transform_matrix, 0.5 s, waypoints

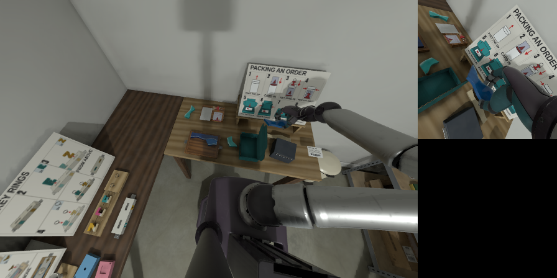R 486 -133 1033, 0 -1 -100, 89 46 -1, 37, tips 15 19 124, 23 72 125, 6 72 125, -10 42 56, -22 42 51. Base. Camera 5 163 1633, 47 8 -88, 18 -98 0
matrix: -0.459 0.888 -0.004 0.486 0.888 0.459 -0.014 -0.133 -0.011 -0.010 -1.000 1.033; gripper: 0.037; thumb: 0.015 0.019 0.124; index: 0.023 0.072 0.125; middle: 0.006 0.072 0.125; ring: -0.010 0.042 0.056; little: -0.022 0.042 0.051
base: 0.000 0.000 0.000

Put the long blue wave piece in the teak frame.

matrix: -0.922 0.387 0.001 0.466 0.387 0.922 -0.006 -0.025 -0.003 -0.005 -1.000 1.033; gripper: 0.022; thumb: 0.016 0.037 0.121; index: 0.023 0.063 0.123; middle: 0.006 0.062 0.122; little: -0.021 0.041 0.051
